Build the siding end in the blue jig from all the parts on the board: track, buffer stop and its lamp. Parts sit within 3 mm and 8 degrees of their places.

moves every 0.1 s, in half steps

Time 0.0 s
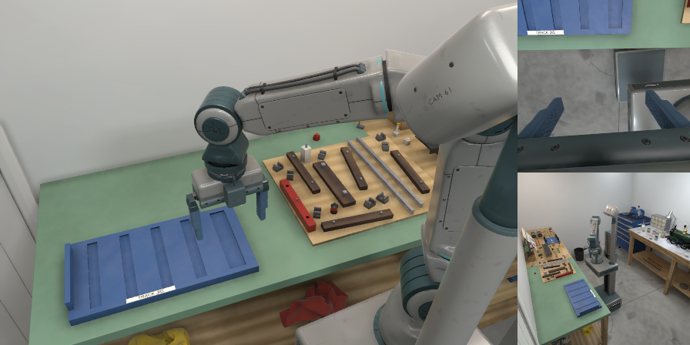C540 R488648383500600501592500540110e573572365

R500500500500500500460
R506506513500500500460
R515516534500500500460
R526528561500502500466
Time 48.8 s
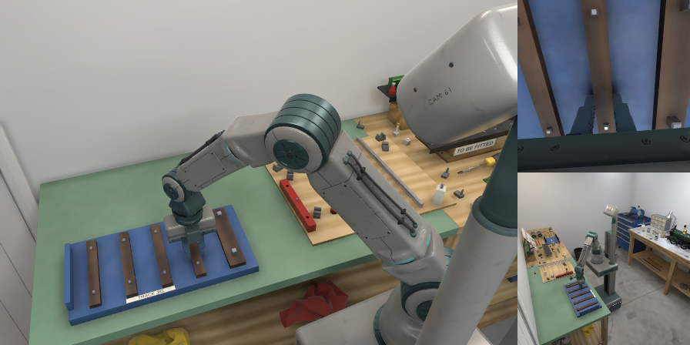C540 R461710419500600501594499533023e519596381

hold
R500502500500500500510
hold
hold
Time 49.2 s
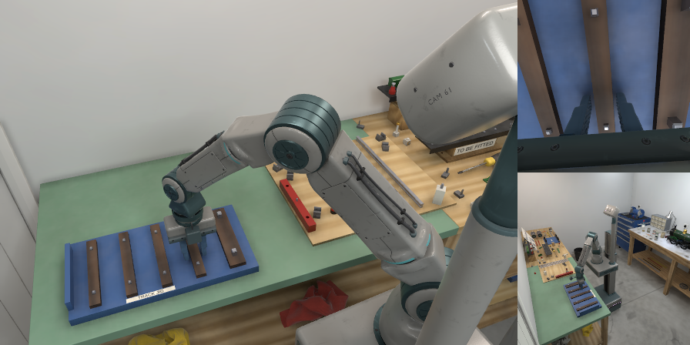C540 R461711419500600501594499533033e518596381

hold
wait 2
R502474502
R507454507
R532458535500506500500
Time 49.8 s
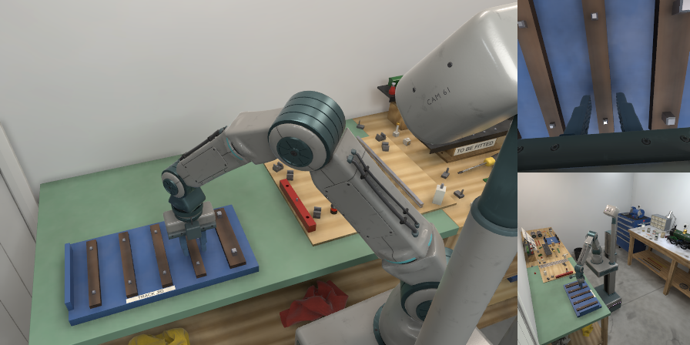C540 R462706420500600501594499533033e521594380

R555476568500512500500
R566488585500514500500
R570494584500514500500
R568498583500512500500
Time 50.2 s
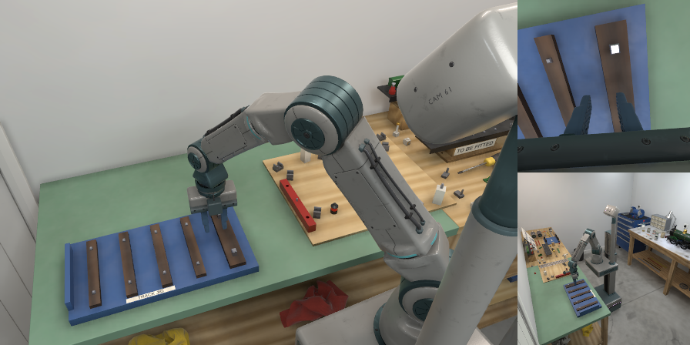C540 R473702434500600501597499525033e527591387

R568500583500512500500
R568500583500514500500
R568500585500514500500
R568500585500514500500
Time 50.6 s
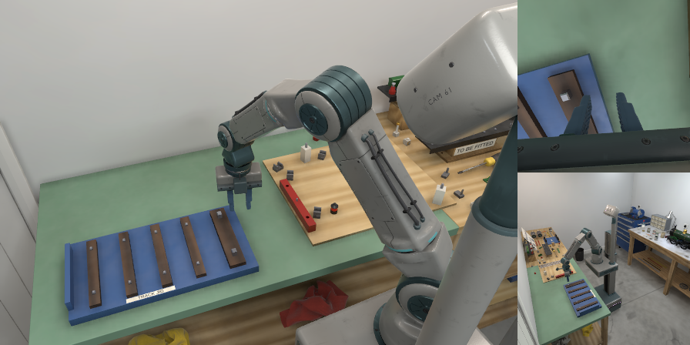C540 R490702454500600501599500514033e532591396

R568500585500514500500
R568498583500514500500
R568500583500514500500
R568502585500514500500e509520545
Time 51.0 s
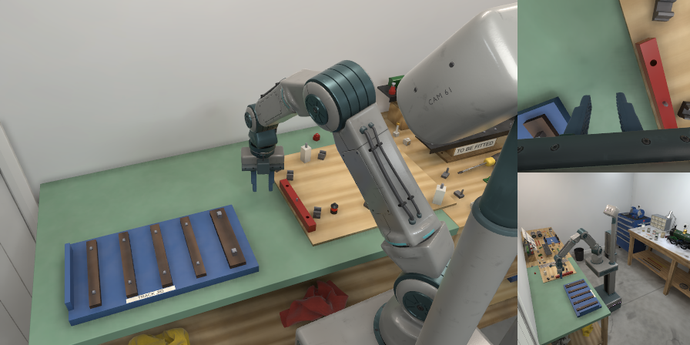C540 R505702472500600501600500504033e536594406

R568502585500514498500
R566504583500512500500
R565506579500512500500
R553510565502510500500
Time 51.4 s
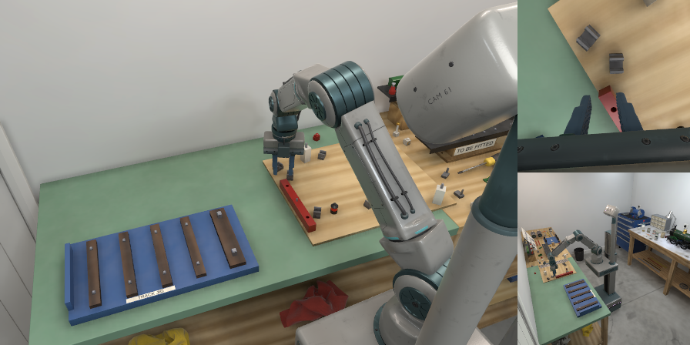C540 R520703490501600500600499494033e539599417

R535514543502506500500
R518510522
hold
R500500500500500500500
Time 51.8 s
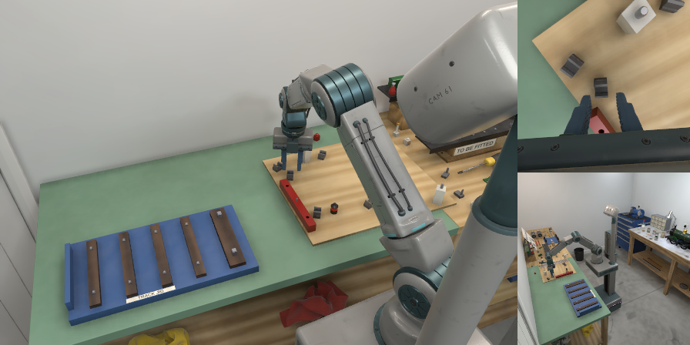C540 R526705497501600500600499491033e540602421

hold
R500502502
R497510507
R496520511502502500500
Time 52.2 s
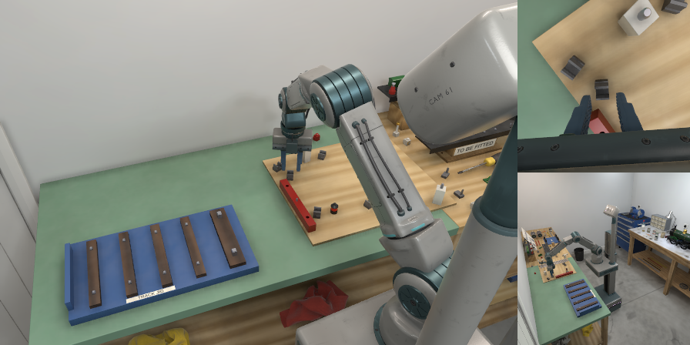C540 R525707497501600500600499491033e540603422

R495534509
R498540502
R500532500
R500516500
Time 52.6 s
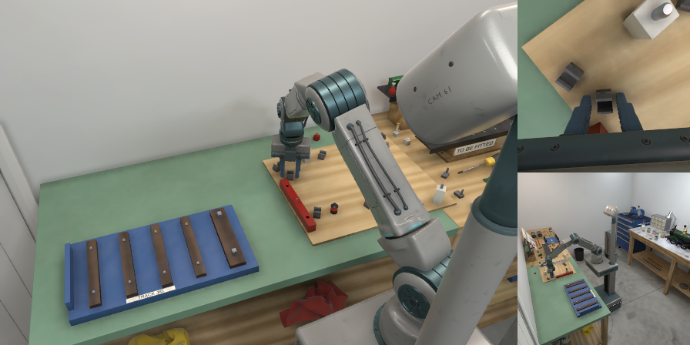C540 R525713498501600501599499490033e538607424

hold
hold
R502500500500500500467
hold
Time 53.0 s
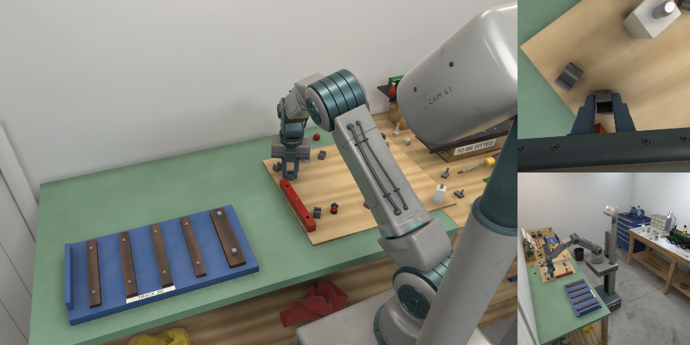C540 R525714498501600501599499490019e538607425

hold
hold
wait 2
R495474497500498500500
R484450488500494500500
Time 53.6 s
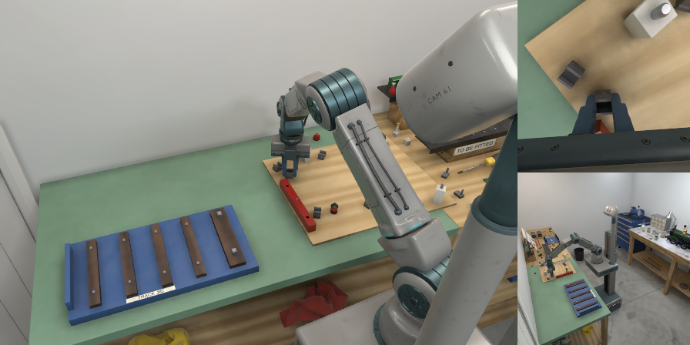C540 R524712498501600501600499491019e539606424

R461438470500490500500
R440442451500488500500
R423458437500486500500
R415476432500484500500
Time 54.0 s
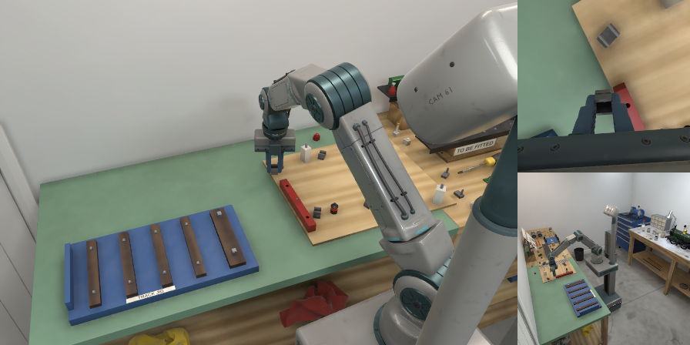C540 R510700486501600502600499501019e537599414

R413490433498484500500
R413496433498484500500
R412500431500486500500
R412500431500486500500e466502461
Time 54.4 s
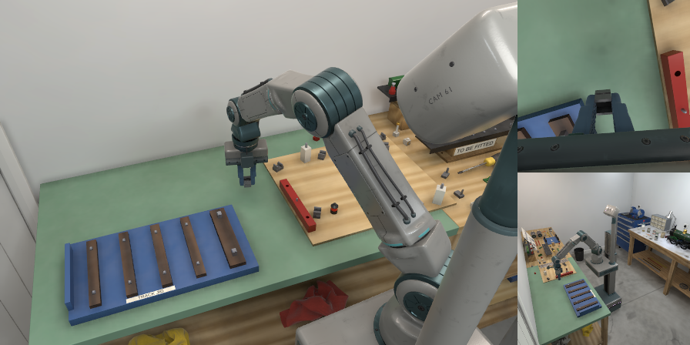C540 R490699472501600501599499512019e531597406

R412500431500484502500e466504463
R412500431500484502500
R413498433500484500500
R413500433498484500500
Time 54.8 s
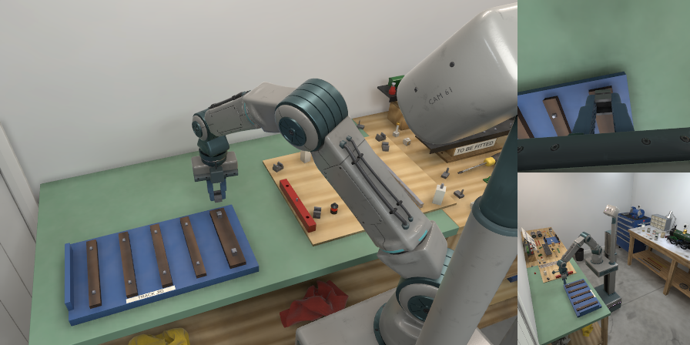C540 R471699457500600501597500525019e523598398

R413504433498486500500
R417506434500486500500
R433512446500488500500
R454514465500494502500
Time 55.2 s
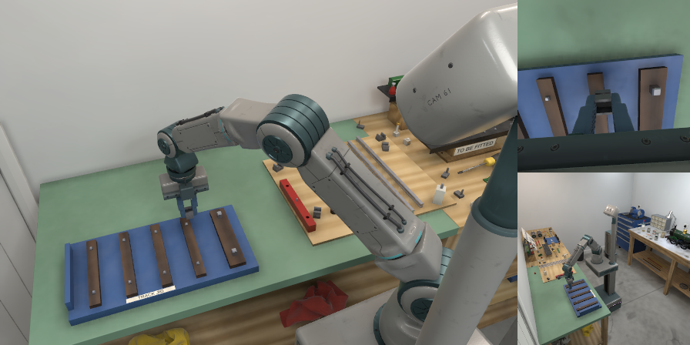C540 R454701444500600501594499533019e516603393

R477510483
hold
hold
hold
hold
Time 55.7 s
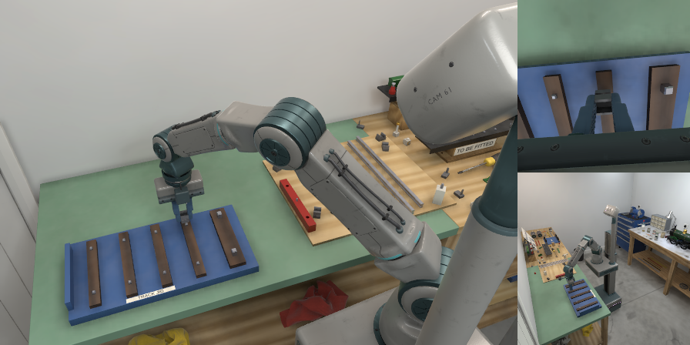C540 R452702443499600501594500534019e515604393

R502512502500500498500
R505524503
R504526501
R502518500
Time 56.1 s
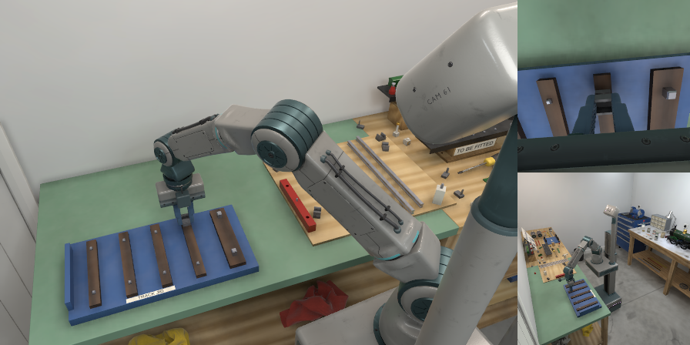C540 R453706443500600501594499534019e513606393

R500512500
R500510502
hold
R502502500
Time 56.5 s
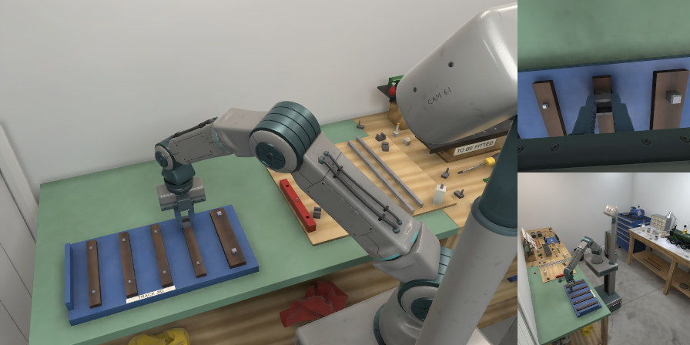C540 R453708443500600501594500534019e513606394

hold
hold
R500500500500500498510
hold
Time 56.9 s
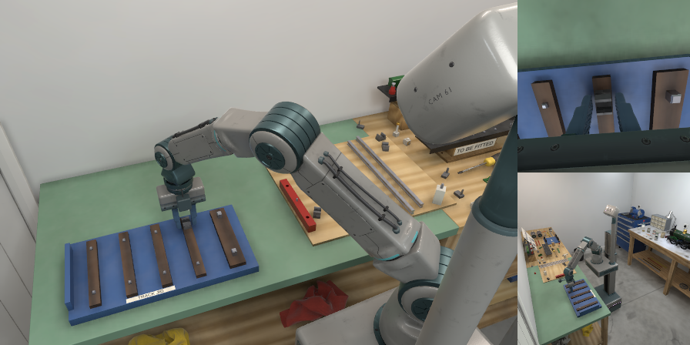C540 R453708443501600501594499534029e513607394

hold
hold
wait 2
R500476500
R506454501
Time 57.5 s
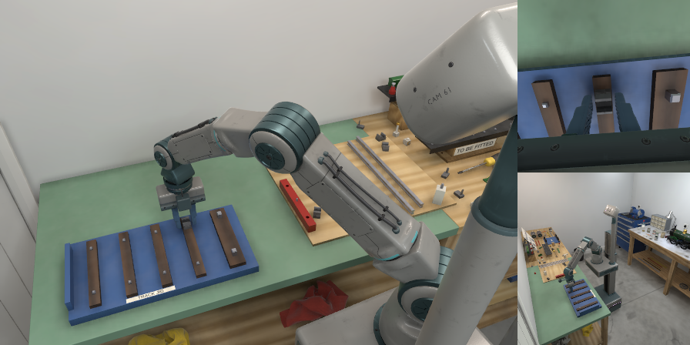C540 R453707443501600501594499534029e513606393

R537452506498506500500
R573466511496514499500
R592478516494516499500
R598490515494516499500
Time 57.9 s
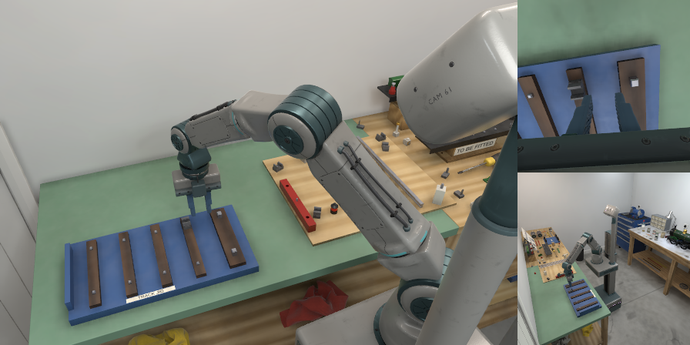C540 R466699445501600498597499526029e522597393

R600498517496518499500
R598498517496518499500e540470500
R598498517494516499500
R598500517494516499500
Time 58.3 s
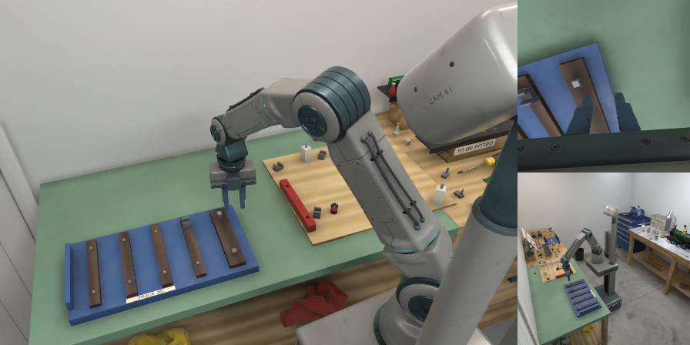C540 R488698449501600494599500513029e532590394

R600500517494516499500
R598500517494516499500
R598500517496518499500
R598500517496518499500
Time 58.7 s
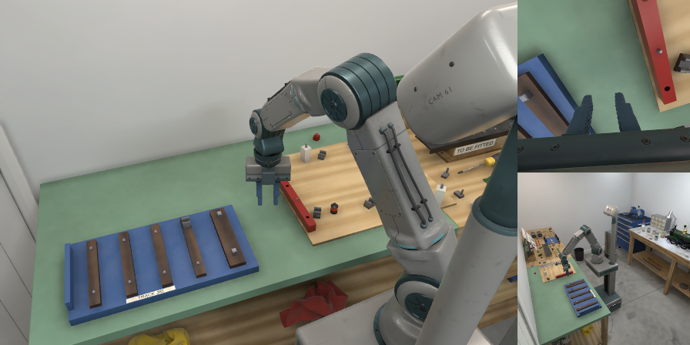C540 R509698452500599490600500500029e541586396

R598500517494516499500
R598504517494516499500
R596510517494516499500
R590516516494516501500
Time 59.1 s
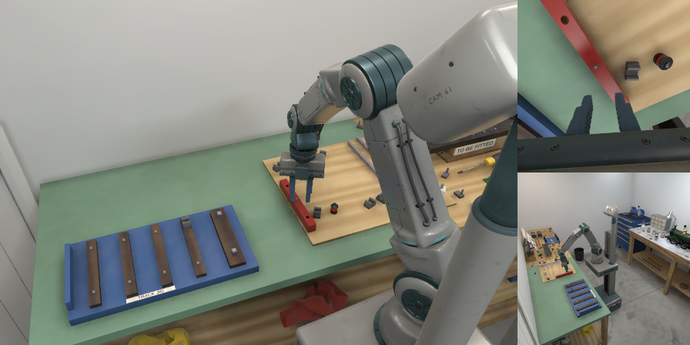C540 R531699456499599486599499488029e549584399

R569526512496512501500
R544530507498508500500
R519518503
hold
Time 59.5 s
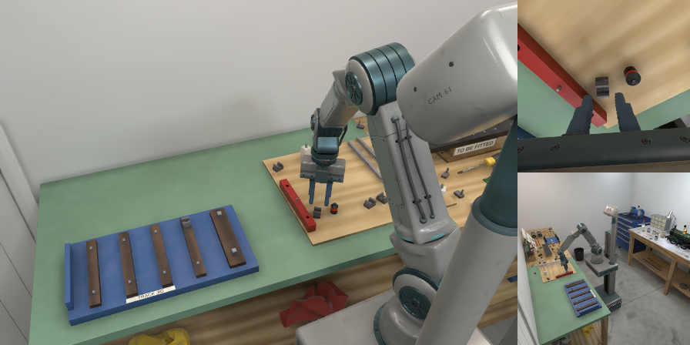C540 R542704458497599484598500481029e551585404

hold
hold
R498512498500500498500
R496526499
